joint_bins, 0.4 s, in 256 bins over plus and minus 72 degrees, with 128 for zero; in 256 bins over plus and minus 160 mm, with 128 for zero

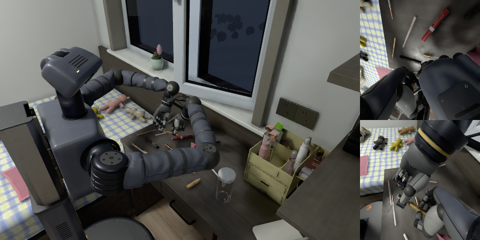R joints 78 13 -79 81 97 -76 13, 467 67 118, -52 -9 -85, 42 84 -35, 2, tips 17 34 107, 19 56 108, 6 45 63, -10 43 56, -22 42 51. L joints 87 37 -91 94 117 -97 119, 420 92 144, -63 -62 -47, -1 -60 80, 2, tips 17 -34 106, 18 -57 108, 7 -45 62, -11 -43 56, -22 -42 51. Torso joints 603. Base. Camera -37 -742 880, 46 68 -57, 83 -56 0

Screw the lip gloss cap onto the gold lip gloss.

128 128 128 128 128 128 128 0 128 128 128 128 128 128 128 128 128 128 128 128 128 128 128 129 127 127 129 125 127 130 0 128 128 128 128 128 128 128 128 128 128 128 128 128 128 128 128 128 128 128
